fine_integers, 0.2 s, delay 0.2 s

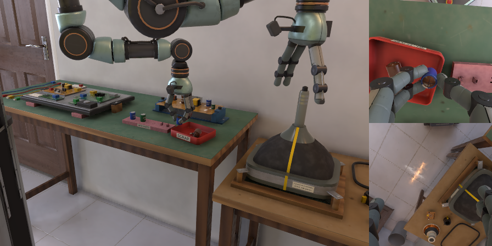R 604 -145 270, 0 0 -100, 0 100 0, 126, tips 0 -75 146, 12 74 147, -12 74 147. L 413 263 67, 0 0 -100, -79 61 0, 10, tips 0 15 145, 12 -12 147, -12 -13 146. Base. Camera 264 -701 408, 16 92 -35, 99 -17 2
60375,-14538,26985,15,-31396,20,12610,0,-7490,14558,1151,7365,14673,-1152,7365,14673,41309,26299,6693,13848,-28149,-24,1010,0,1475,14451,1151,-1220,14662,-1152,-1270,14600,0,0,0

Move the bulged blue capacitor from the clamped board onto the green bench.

60333,-14563,26983,16,-31407,23,12610,0,-7487,14559,1152,7360,14675,-1152,7360,14675,41127,26219,4259,13829,-28163,-21,0,0,-1458,12743,1152,1490,13254,-1152,1244,13382,-8,-13,-4
